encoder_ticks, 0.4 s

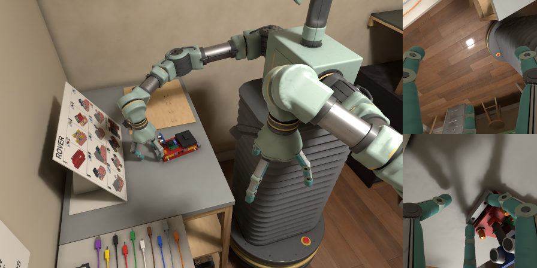R joints 83 12 -91 60 -125 109 3, 578 -77 33, -14 -2 -99, -98 -17 14, 66, tips 0 -41 147, 35 21 147, -36 21 147. L joints 133 72 -100 120 -117 142 -93, 332 370 313, 0 0 -100, 0 -100 0, 142, tips 0 82 147, 71 -41 147, -71 -41 147. Torso joints 325. Base. Camera 596 734 825, -20 -72 -67, -96 29 -2
2987,2180,1011,2727,622,3293,2086,66,0,-41,147,35,21,147,-36,21,147,3561,2863,914,3411,712,3661,986,142,0,82,147,71,-41,147,-71,-41,147,325,0,0,2048

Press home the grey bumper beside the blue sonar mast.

2983,2184,1012,2734,621,3290,2090,67,0,-41,147,35,22,147,-35,21,147,3560,2863,914,3411,712,3661,986,142,0,82,147,71,-41,147,-71,-41,147,325,0,0,2048
